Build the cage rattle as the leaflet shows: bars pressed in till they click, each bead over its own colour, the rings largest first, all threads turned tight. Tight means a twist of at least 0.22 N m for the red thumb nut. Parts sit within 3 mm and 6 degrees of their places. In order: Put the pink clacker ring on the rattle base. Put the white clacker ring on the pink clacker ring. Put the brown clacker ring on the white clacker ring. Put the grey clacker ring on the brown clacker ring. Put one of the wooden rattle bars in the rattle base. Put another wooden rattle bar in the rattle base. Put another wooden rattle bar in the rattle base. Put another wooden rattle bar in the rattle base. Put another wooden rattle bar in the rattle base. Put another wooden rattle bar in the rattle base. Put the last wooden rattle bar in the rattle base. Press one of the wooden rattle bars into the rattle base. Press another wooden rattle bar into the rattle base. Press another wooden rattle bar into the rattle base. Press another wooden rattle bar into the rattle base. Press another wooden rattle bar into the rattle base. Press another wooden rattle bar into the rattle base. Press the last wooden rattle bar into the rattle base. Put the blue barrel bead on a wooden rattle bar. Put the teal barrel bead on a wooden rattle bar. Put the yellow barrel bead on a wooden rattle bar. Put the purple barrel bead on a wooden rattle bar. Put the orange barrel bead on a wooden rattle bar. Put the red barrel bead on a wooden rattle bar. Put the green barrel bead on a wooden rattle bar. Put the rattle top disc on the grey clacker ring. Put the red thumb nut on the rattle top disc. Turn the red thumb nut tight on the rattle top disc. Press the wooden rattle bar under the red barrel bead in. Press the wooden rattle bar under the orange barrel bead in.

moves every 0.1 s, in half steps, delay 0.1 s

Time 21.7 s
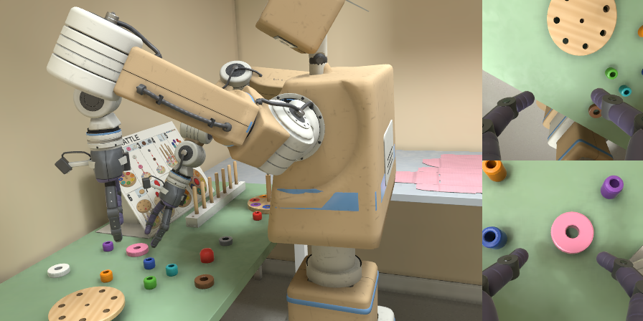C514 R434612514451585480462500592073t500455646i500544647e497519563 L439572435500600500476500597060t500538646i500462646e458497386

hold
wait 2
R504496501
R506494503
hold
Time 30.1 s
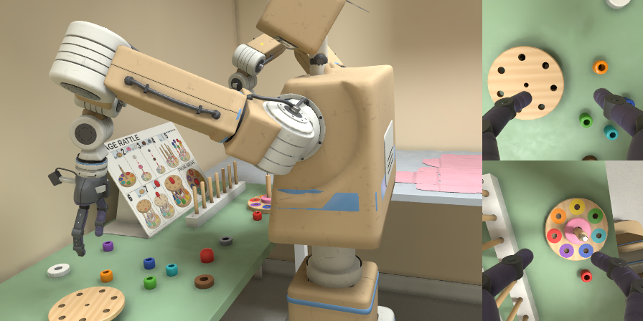C514 R504575587504600506580500439057t500462646i500536646e550487602 L413590461478597510517494598065t500541646i500459646e448501407

Rt500499500i500502500 L421554571508534526500e470560549
L421552571507534524500e474562548
L421552571507536527500e477570545
L425550570507534527500e481574546
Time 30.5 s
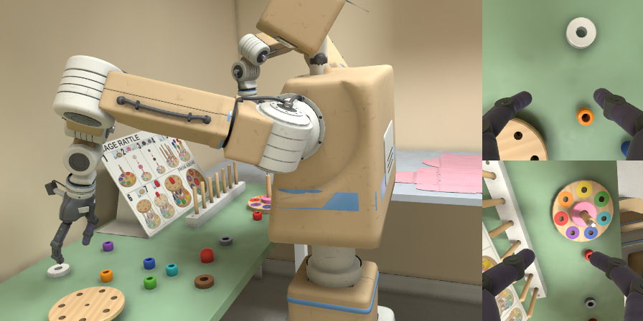C514 R503572587500600500579500439059t500462646i500537646e554488604 L396601476466592520542495591065t500541646i500459646e443513418

L427550568507534524500
L438542557505528520500
L454530542505522517500
L477514522
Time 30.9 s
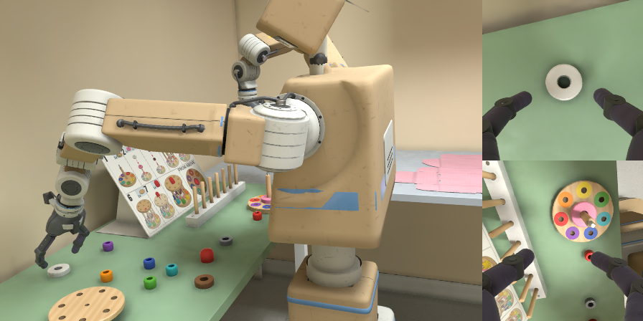C514 R503572588500600500579500439060t500462646i500538646e554488604 L383610489460586531560499580065t500541646i500459646e441525427

L493502507503504506500
hold
hold
hold
